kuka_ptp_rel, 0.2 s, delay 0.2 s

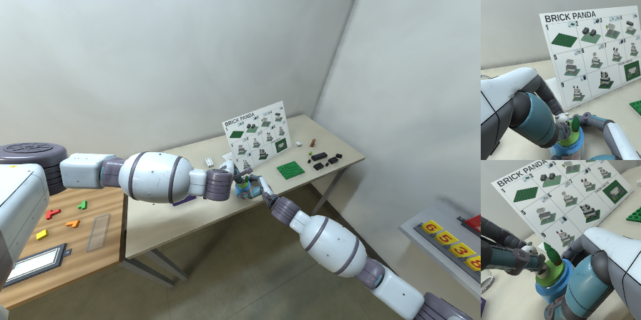R joints 29 37 -48 111 3 -30 107, 619 12 35, 23 83 -50, 96 -26 0, 72, tips 22 10 153, 30 101 155, 6 104 155. L joints 87 43 -103 125 15 -76 135, 610 28 116, 25 -42 -87, -89 -45 -4, 0, tips 23 -44 153, 24 -74 155, 9 -56 78. Torso joints 532. Head 3 45. Camera 154 4 692, 71 4 -71, 5 -100 0

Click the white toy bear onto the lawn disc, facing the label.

R: GRIP(56.9)
L: PTP_REL {A1 0.01, A2 -0.02, A3 -0.06, A4 0.01, A5 -0.05, A6 -0.01, A7 0.05}
L: GRIP(0.0)
